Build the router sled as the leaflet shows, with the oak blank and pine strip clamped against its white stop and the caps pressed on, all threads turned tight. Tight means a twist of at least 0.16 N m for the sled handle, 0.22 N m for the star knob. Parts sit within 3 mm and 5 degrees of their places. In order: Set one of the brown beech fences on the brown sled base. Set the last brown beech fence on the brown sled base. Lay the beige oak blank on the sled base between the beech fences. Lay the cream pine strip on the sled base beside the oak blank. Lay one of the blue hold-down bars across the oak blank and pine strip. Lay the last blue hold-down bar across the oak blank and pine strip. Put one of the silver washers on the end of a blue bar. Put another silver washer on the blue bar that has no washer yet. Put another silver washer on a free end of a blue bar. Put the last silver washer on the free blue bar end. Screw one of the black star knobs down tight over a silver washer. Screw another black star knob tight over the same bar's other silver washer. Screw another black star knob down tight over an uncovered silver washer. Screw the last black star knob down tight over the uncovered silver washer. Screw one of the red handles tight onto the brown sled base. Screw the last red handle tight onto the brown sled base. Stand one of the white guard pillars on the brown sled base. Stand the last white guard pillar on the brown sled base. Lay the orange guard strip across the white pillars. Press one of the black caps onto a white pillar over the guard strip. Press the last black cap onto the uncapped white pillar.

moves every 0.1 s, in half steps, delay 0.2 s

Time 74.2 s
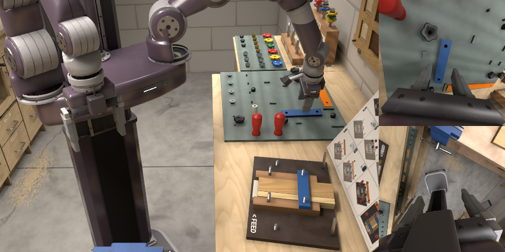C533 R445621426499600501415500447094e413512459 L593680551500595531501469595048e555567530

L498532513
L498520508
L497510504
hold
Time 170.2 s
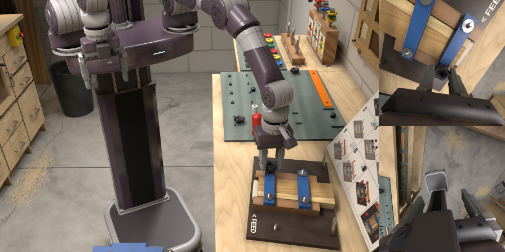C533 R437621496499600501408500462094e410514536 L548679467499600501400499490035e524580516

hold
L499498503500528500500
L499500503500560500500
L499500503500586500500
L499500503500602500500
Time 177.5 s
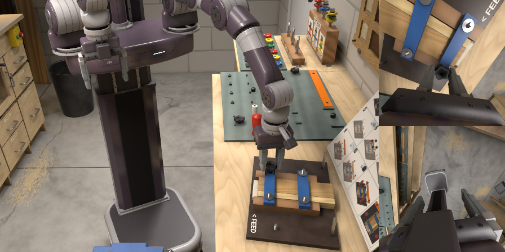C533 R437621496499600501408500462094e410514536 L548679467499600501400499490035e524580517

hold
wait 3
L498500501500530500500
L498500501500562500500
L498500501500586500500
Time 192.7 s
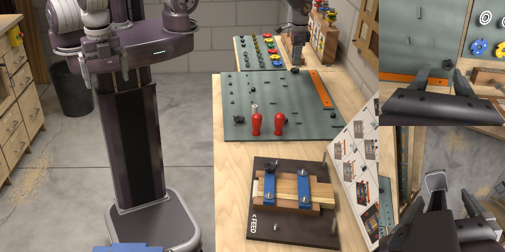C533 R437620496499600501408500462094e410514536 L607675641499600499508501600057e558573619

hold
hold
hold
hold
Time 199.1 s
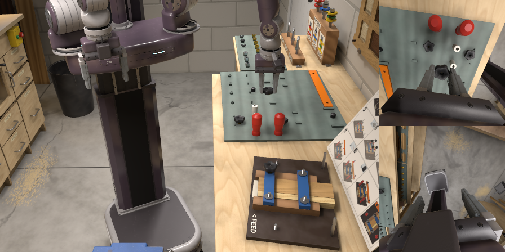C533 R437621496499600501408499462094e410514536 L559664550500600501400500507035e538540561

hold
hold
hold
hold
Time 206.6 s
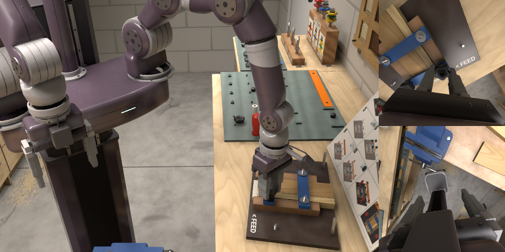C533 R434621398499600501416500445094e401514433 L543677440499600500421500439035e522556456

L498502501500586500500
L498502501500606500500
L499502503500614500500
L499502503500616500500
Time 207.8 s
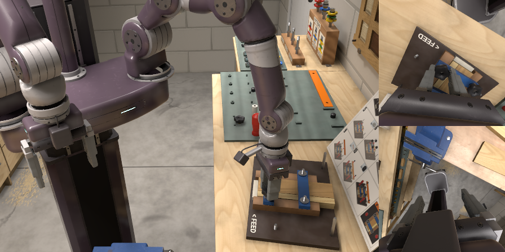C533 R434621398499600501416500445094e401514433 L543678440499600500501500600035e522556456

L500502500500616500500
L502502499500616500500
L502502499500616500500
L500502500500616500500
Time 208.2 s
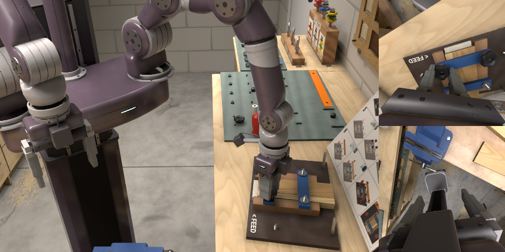C533 R434621398499600501416500445094e401514433 L543678440499600500578500563035e522556456

L500502500500618500500
L499502498500618500500
L499502498500616500500
L499502498500616500500
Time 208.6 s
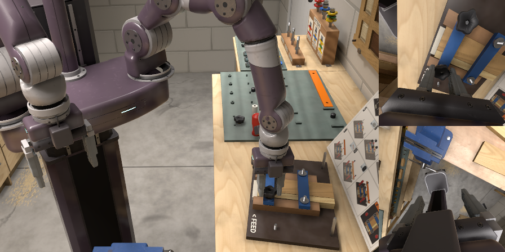C533 R434621398499600501416500445094e401514433 L543678440499600500598501481035e522556456

L499502498500618500500
L499502498500616500500
L497502499500616500500
L497502499500612500500
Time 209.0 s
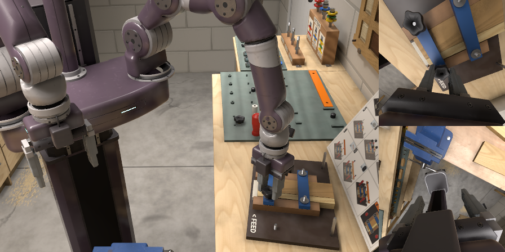C533 R434621398499600501416500445094e401514433 L543678440499600500548501412035e522556456

L497502499500596500500
L497502499500576500500
L497502499500544500500
hold
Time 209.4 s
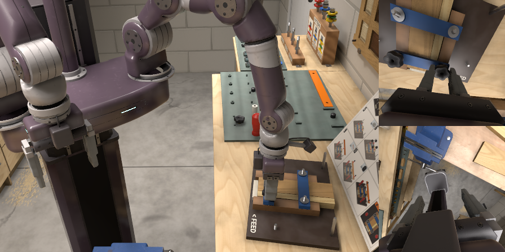C533 R434621398499600501416499445094e401514433 L543678440499600501474500403035e522556456

hold
L498502501500502500514
hold
hold
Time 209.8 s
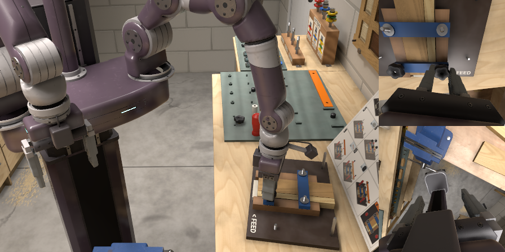C533 R434621398499600501416500445094e401514433 L543678440499600501463500407040e522556456

hold
L496498502500494500500
L496496502500470500500
L498494501500444500500
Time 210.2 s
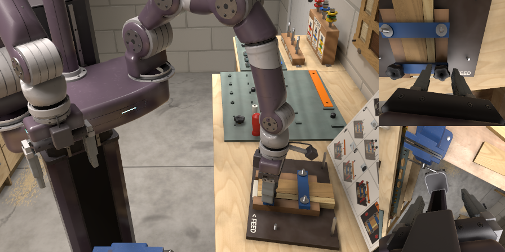C533 R434621398499600501416500446094e401514433 L543678440499600501462500407049e522556456

L498494501500416500500
L498498501500396500500
L498498501500388500500
L498498501500388500500
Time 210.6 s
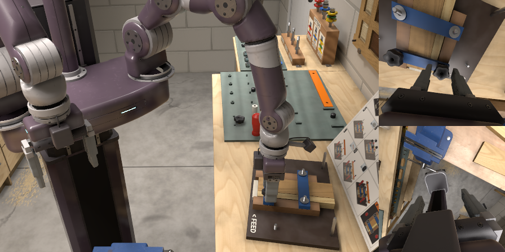C533 R434621398499600501416500445094e401514433 L543678440499600500512501401049e522556456

L498498501500388500500
L498498501500388500500
L498498501500388500500
L498498501500388500500
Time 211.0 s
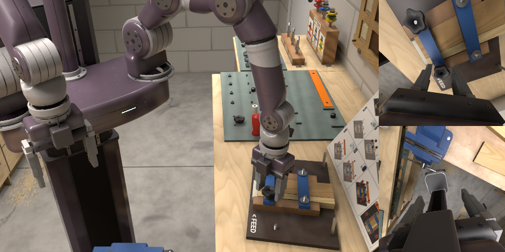C533 R434621398499600501416500445094e401514433 L543678440499600500583501444049e522556457

L498498501500388500500
L498498501500386500500
L498498501500388500500
L498500501500388500500
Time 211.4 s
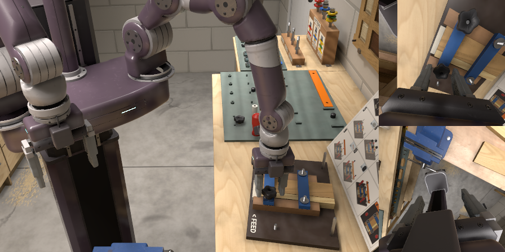C533 R434621398499600501416500445094e401514433 L543678440499600500597501525049e522556457

L498500501500388500500
L498498501500388500500
L496496502500386500500
L498498501500388500500
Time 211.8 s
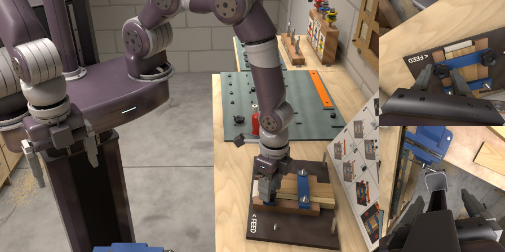C533 R434621398499600501416500445094e401514433 L543678440500600500544500590049e522556456

L498498501498388501500
L498498501498388501500
L498498501500386500500
L498498501500386500500
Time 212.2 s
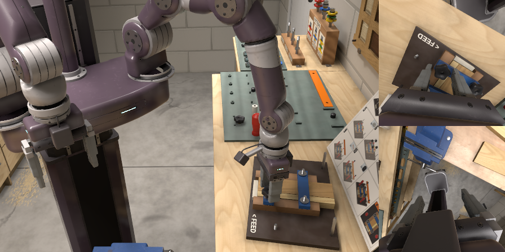C533 R434621398499600501416500445094e401514433 L543678440499600500461500592049e522556457

L497498499500388500500
L498498501500388500500
L498498501500388500500
L498498501500390500500
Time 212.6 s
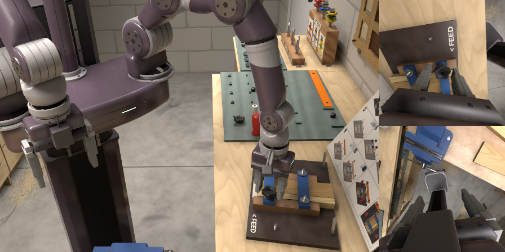C533 R434621398499600501416500445094e401514433 L543678440499600500405499531049e522556456

L498498501500408500500
L498498501500428500500
L498498501500460500500
L498498501502486499460
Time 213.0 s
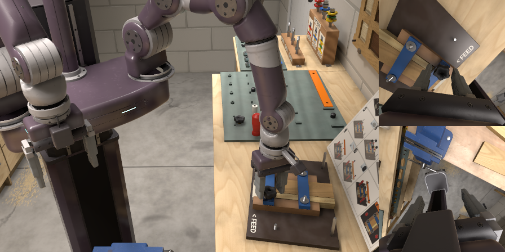C533 R434621398499600501416500445094e401514433 L543678440499600500409499458049e522556457

L498498501501498497460
L498498501499502498465
hold
hold
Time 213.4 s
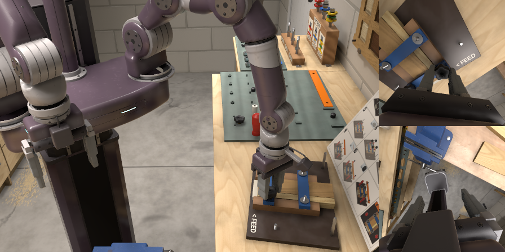C533 R434621398499600501416500445094e401514433 L543678440499600500415500447035e522556456

hold
L498500501500528500500
L498500501500560500500
L498500501500586500500
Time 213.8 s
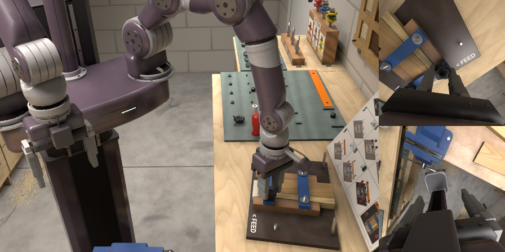C533 R434621398499600501416500445094e401514433 L543678440499600501413499450035e522556456

L498500501500604500500
L498500501500612500500
L498500501500614500500
L498500501500614500500
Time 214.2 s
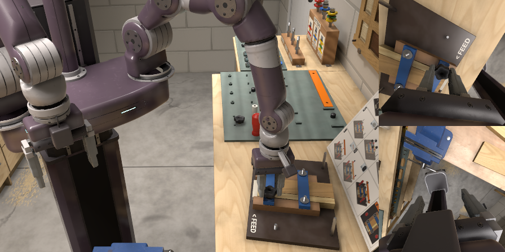C533 R434621398499600501416500445094e401514433 L543678440499600501401499516035e522556456

L498500501500612500500
L500500500500612500500
L500500500500614500500
L500500500500614500500
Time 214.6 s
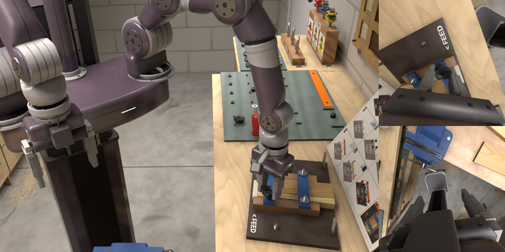C533 R434621398499600501416500445094e401514433 L543678440499600501447499585035e522556456

L500500500500612500500
L500500500500614500500
L500500500500614500500
L500500500500614500500
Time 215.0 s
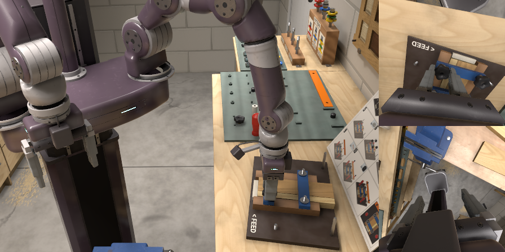C533 R434621398499600501416500445094e401514433 L543678440499600500529500596035e522556456

L499500498500614500500
L499500498500612500500
L499500498500614500500
L499500498500614500500
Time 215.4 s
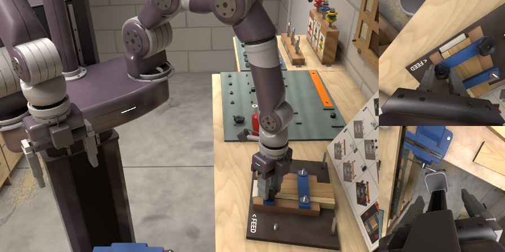C533 R434621398499600501416499445094e401514433 L543678440499600500592500540035e522556456

L499500498500612500500
L499500498500612500500
L497500499500614500500
L497500499500614500500
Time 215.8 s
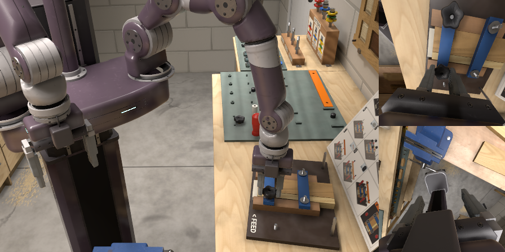C533 R434621398499600501416499445094e401514433 L543678440499600500590501457035e522556456

L497500499500612500500
L497500499500612500500
L497500499500610500500
L497500499500594500500
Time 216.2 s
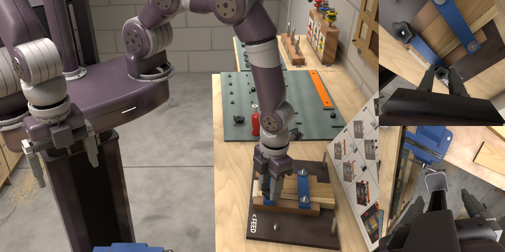C533 R434621398499600501416499445094e401514433 L543678440499600500526501404035e522556456

L497500499500572500500
L497500499500540500500
hold
hold
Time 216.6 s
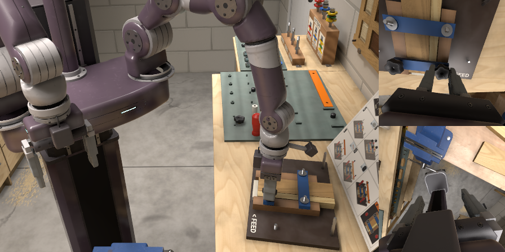C533 R434621398499600501416499446094e401514433 L543678440499600501464500407035e522556456

L497500499500500500514
hold
hold
hold
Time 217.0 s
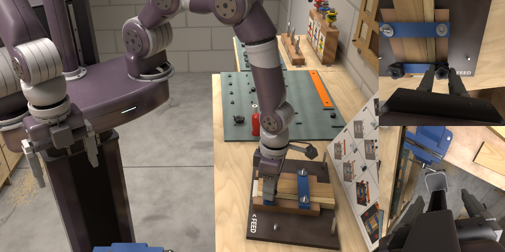C533 R434621398499600501416499445094e401514433 L543678440499600501462500408048e522556456

L497498504499494498500
L497498504499470498500
L498496501500442500500
L498496501500416500500
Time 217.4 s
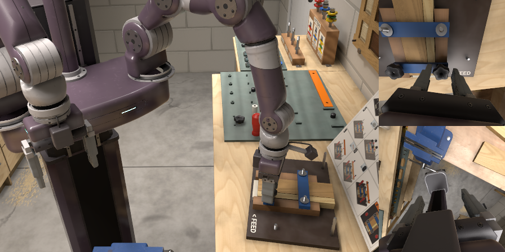C533 R434621398499600501416500446094e401514433 L543678440500600500466500406049e522556456

L498498501500398500500
L498498501500390500500
L498498501500388500500
L498498501500386500500
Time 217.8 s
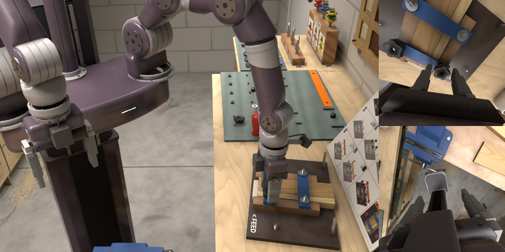C533 R434621398499600501416500445094e401514433 L543678440499600500532501405049e522556456

L498498501500386500500
L498498501500386500500
L498498501500388500500
L498498501500388500500
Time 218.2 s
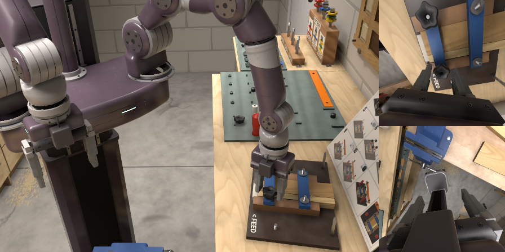C533 R434621398499600501416500445094e401514433 L543678440499600500593501463049e522556456

L498498501500386500500
L498498501500388500500
L498498501500388500500
L498498501500388500500
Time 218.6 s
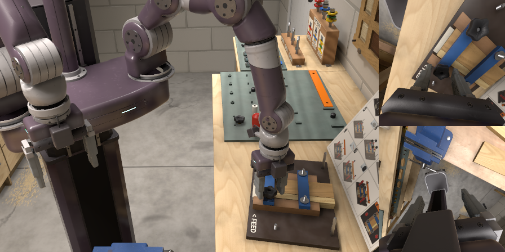C533 R434621398499600501416500445094e401514433 L543678440499600501589500546049e522556456

L498498501500388500500
L498498501500386500500
L498498501499388498500
L498498501499388498500
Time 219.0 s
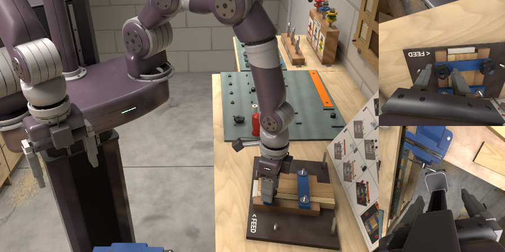C533 R434621398499600501416500445094e401514433 L543678440499600501524499597049e522556456

L498498501500386500500
L498498501500386500500
L498498501500388500500
L498498501500388500500
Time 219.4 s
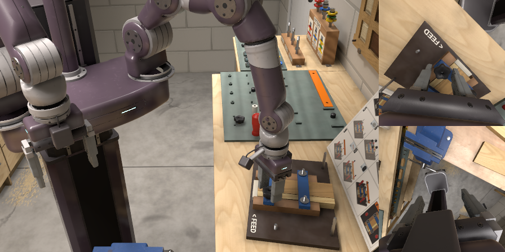C533 R434621398499600501416500445094e401514433 L543678440499600501442499582049e521556456

L498500501499388498500
L498498501499388498500
L496498500500390500500
L496498502500406500500
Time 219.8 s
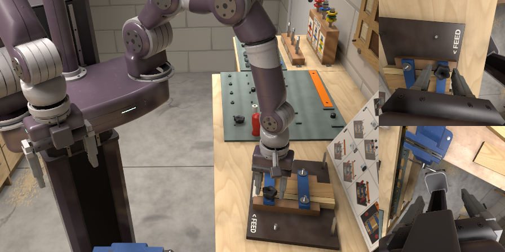C533 R434621398499600501416500445094e401514433 L543678440499600501401499510049e521556457

L498498501500428500500
L498498501500460500500
L498498501500486500460
L498498501500498500460
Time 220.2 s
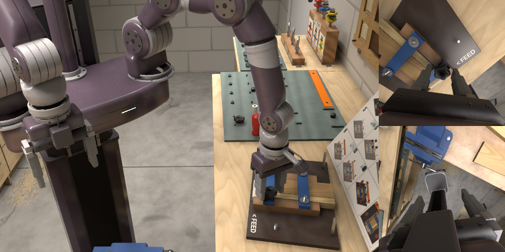C533 R434621398499600501416500445094e401514433 L543678440499600500414499449049e521556457

L498498501500500500460
L498498501499502498490
L498498501499502498490
L498498501500500500490
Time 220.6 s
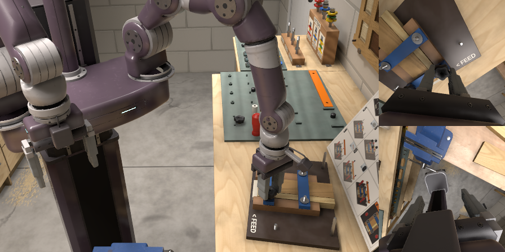C533 R434621398499600501416500445094e401514433 L543678440499600500415499447035e521556457

hold
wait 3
L498500501500528500500
L498500501500560500500
L498500501500586500500
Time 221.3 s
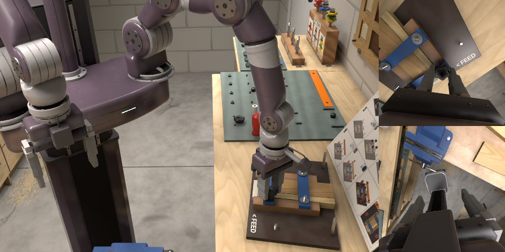C533 R434621398499600501416500445094e401514433 L543678440499600500414499449035e521556457

L498500501500604500500
L498500501500612500500
L498500501500614500500
L498500501500612500500
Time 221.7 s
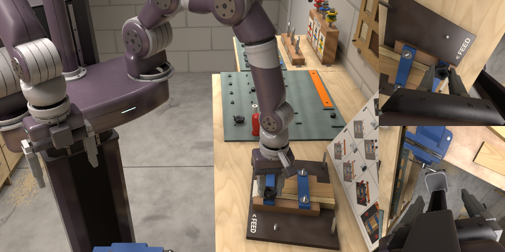C533 R434621398499600501416500445094e401514433 L543678440499600501401499516035e521556457

L498500501500612500500
L498500501500614500500
L500500500500614500500
L500500500500612500500
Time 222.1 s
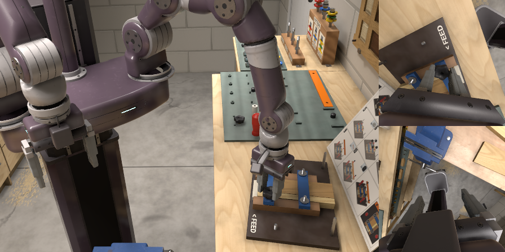C533 R434621398499600501416500445094e401514433 L543678440499600501447499585035e521556456

L500500500500612500500
L500500500500614500500
L500500500500614500500
L500500500500612500500
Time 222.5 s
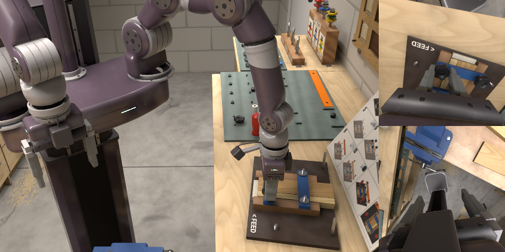C533 R434621398499600501416500445094e401514433 L543678440499600501530500595035e521557456

L500500500500612500500
L500500500500612500500
L499500498500614500500
L499500498500614500500
